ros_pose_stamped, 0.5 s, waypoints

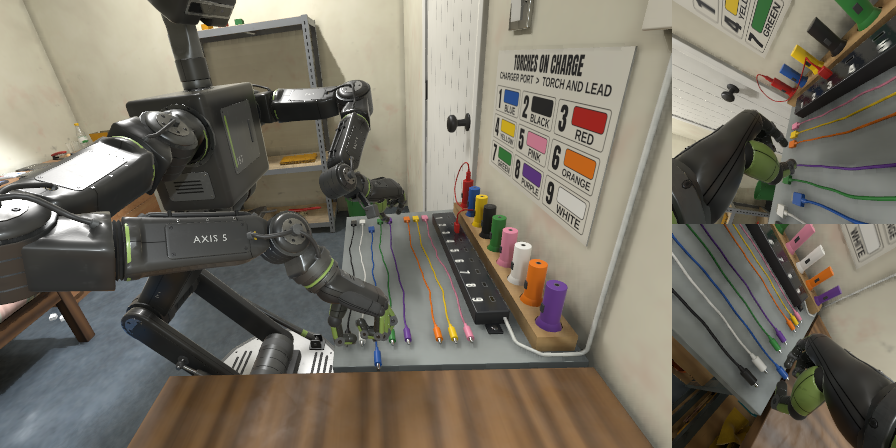R 389 -377 825, 2 -25 -97, 97 24 -4, 11, tips 17 28 106, 17 65 108, 6 43 74, -10 40 66, -21 39 59. L 442 38 859, 10 45 -89, -83 -45 -32, 11, tips 15 -29 124, 15 -66 125, 7 -43 74, -10 -40 66, -21 -39 59. Base. Camera 440 -769 1241, -17 88 -44, 99 13 -11
right_pose: {position: {x: 0.3886, y: -0.3767, z: 0.8254}, orientation: {x: 0.608, y: 0.784, z: -0.094, w: 0.088}}
right_gripper: {position: 0.0114}
right_thumb: {thumb_x: 0.0171, thumb_y: 0.0276, thumb_z: 0.1058}
right_index: {index_x: 0.0175, index_y: 0.0649, index_z: 0.1078}
right_middle: {middle_x: 0.0062, middle_y: 0.0432, middle_z: 0.0744}
right_ring: {ring_x: -0.0099, ring_y: 0.0400, ring_z: 0.0663}
right_little: {little_x: -0.0214, little_y: 0.0388, little_z: 0.0594}
left_pose: {position: {x: 0.4423, y: 0.0380, z: 0.8586}, orientation: {x: -0.848, y: 0.473, z: 0.071, w: 0.227}}
left_gripper: {position: 0.0110}
left_thumb: {thumb_x: 0.0154, thumb_y: -0.0285, thumb_z: 0.1242}
left_index: {index_x: 0.0151, index_y: -0.0656, index_z: 0.1253}
left_middle: {middle_x: 0.0066, middle_y: -0.0434, middle_z: 0.0736}
left_ring: {ring_x: -0.0099, ring_y: -0.0399, ring_z: 0.0657}
left_little: {little_x: -0.0215, little_y: -0.0394, little_z: 0.0591}
base: {forward: 0.0000, left: 0.0000, turn_left: 0.000}

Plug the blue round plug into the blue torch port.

right_pose: {position: {x: 0.4004, y: -0.3779, z: 0.8186}, orientation: {x: 0.653, y: 0.746, z: -0.087, w: 0.095}}
right_gripper: {position: 0.0112}
right_thumb: {thumb_x: 0.0171, thumb_y: 0.0284, thumb_z: 0.1068}
right_index: {index_x: 0.0176, index_y: 0.0649, index_z: 0.1081}
right_middle: {middle_x: 0.0062, middle_y: 0.0443, middle_z: 0.0745}
right_ring: {ring_x: -0.0099, ring_y: 0.0400, ring_z: 0.0658}
right_little: {little_x: -0.0211, little_y: 0.0388, little_z: 0.0594}
left_pose: {position: {x: 0.4070, y: 0.0504, z: 0.8446}, orientation: {x: -0.757, y: 0.569, z: 0.184, w: 0.262}}
left_gripper: {position: 0.0108}
left_thumb: {thumb_x: 0.0152, thumb_y: -0.0283, thumb_z: 0.1243}
left_index: {index_x: 0.0150, index_y: -0.0653, index_z: 0.1252}
left_middle: {middle_x: 0.0066, middle_y: -0.0430, middle_z: 0.0731}
left_ring: {ring_x: -0.0099, ring_y: -0.0398, ring_z: 0.0657}
left_little: {little_x: -0.0212, little_y: -0.0394, little_z: 0.0585}
